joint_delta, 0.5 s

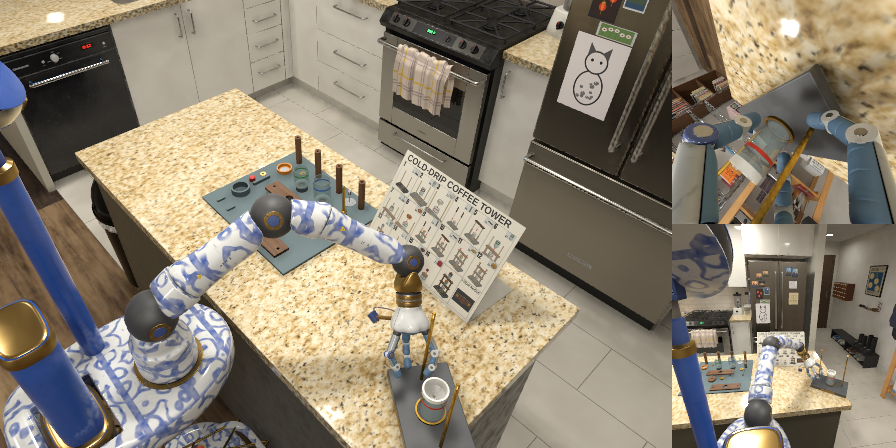R joints 9 56 -35 72 -13 63 -18, 466 -401 76, -39 -50 -77, 92 -23 -32, 60, tips 0 -38 146, 33 19 146, -33 19 147. Torso joints 590. Base. Camera -109 -797 1163, 48 55 -68, 75 -66 0

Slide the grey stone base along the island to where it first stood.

R460468492569492482525492t500500500i500500500m500500500 B500500500
